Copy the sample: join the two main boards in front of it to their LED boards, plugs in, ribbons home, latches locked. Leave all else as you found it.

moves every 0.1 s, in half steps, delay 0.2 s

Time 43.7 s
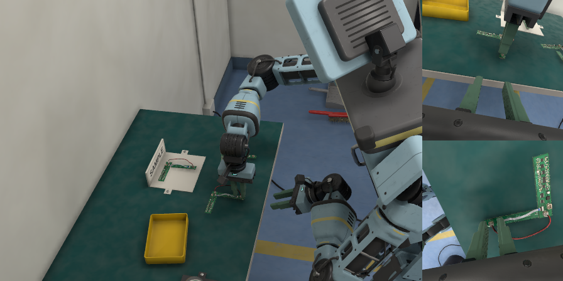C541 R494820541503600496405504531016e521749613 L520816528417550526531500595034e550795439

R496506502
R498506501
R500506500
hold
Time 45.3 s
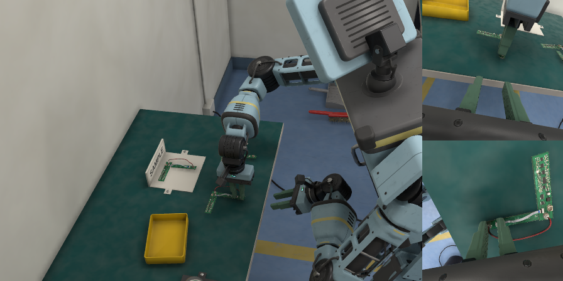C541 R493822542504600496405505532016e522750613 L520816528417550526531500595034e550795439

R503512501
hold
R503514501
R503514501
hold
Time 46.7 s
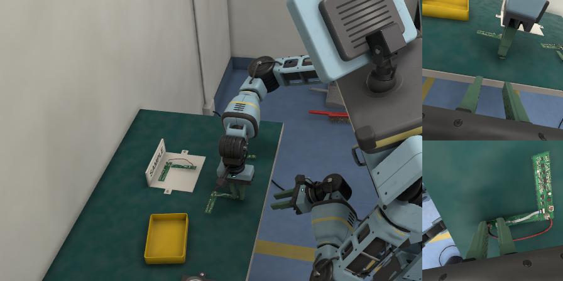C541 R493822542504600495405505532016e522750613 L520816528417550526531500595034e550795439

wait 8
R501508502
R500500500
R500496500
R502494499
R504490498
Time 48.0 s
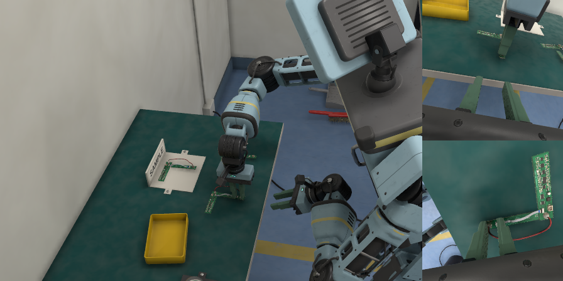C541 R493822542504600496405505532016e522750613 L519816528417550526531500595034e550795439

R504490498
hold
hold
hold
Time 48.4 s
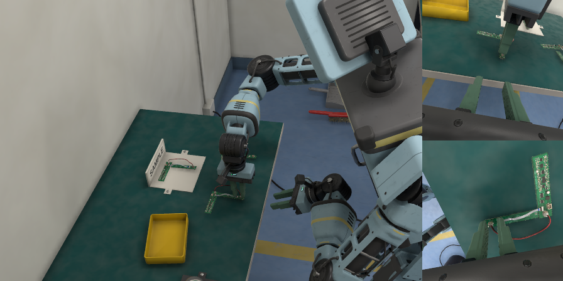C541 R494820541504600496405505532016e521749613 L519816528417550526531500595034e550795439

R498504501
R495506503
R495508503
R496508502
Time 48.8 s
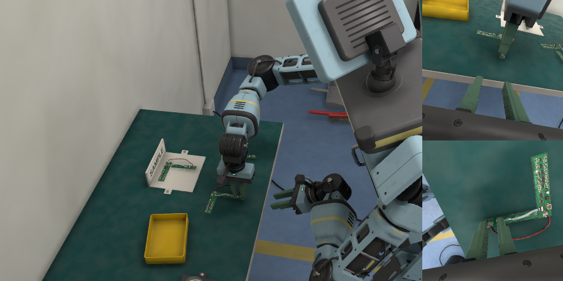C541 R493820542504600496405505532016e521750613 L520816528417550526531500595034e550795439

R498506501501498502500
R500504500
R502504499500500500500
R500506500
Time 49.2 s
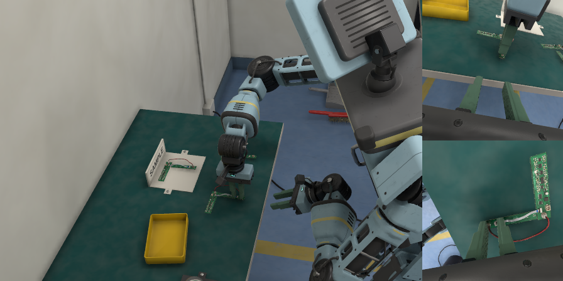C541 R493822542503600496405504531016e522750613 L520816528417550526531500595034e550795439

R500506500
hold
hold
R502508499
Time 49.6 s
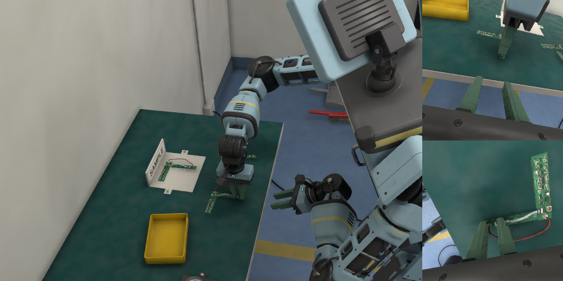C541 R493822542504600496405505531016e522750613 L520816528417550526531500595034e550795439

hold
R503508501
R503510501
hold
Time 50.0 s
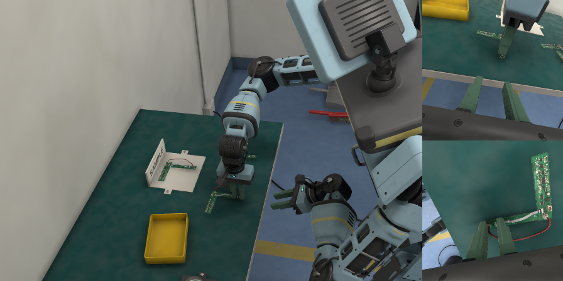C541 R493822542504600496405505531016e522750613 L520816528417550526531500595034e550795439

hold
R501510502
hold
R503512501
R503514501
R503516501
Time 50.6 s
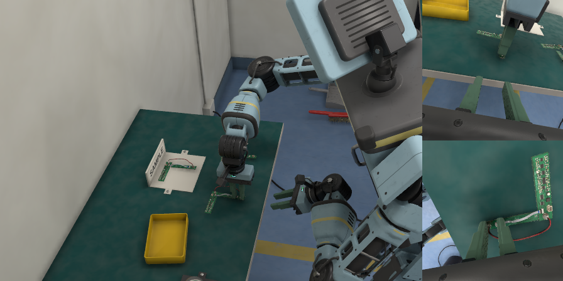C541 R493822542504600496405505531016e522750613 L520816528417550526531500595034e550795439

hold
R504516503
hold
R504518503
hold
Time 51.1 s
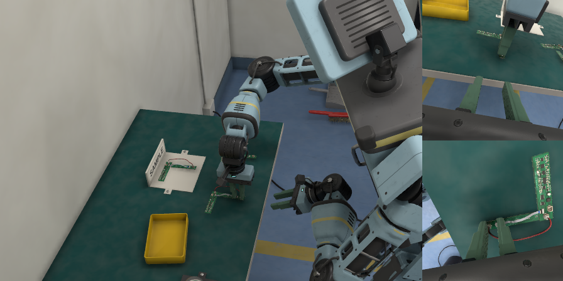C541 R493822541503600496405505531016e522751613 L520816528417550526531500595034e550795439

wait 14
R501510502
R500502500
R500496500
R503492501
R504490500
